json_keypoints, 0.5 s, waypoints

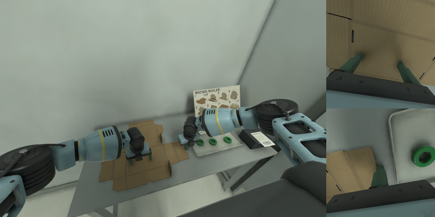R 477 -264 12, 1 -1 -100, 1 -100 1, 0. L 467 23 15, 0 0 -100, 0 -100 0, 100. Base. Head -15 37. Camera 131 -22 628, 77 -20 -61, -25 -97 0
{"right": {"points": [475.8, -262.8, 132.2, 476.9, -253.8, 12.1, 477.1, -273.8, 12.3]}, "left": {"points": [467.5, 23.2, 134.8, 467.0, -36.6, 14.8, 467.5, 83.1, 14.8]}, "base": [0.0, 0.0, 0.000], "head": [-0.255, 0.653]}

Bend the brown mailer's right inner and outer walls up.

{"right": {"points": [477.0, -254.3, 156.7, 478.1, -243.7, 36.8, 478.3, -263.8, 36.7]}, "left": {"points": [468.2, 23.3, 124.8, 466.8, -36.6, 4.9, 467.4, 82.9, 4.8]}, "base": [-0.4, -0.2, 0.000], "head": [-0.254, 0.653]}
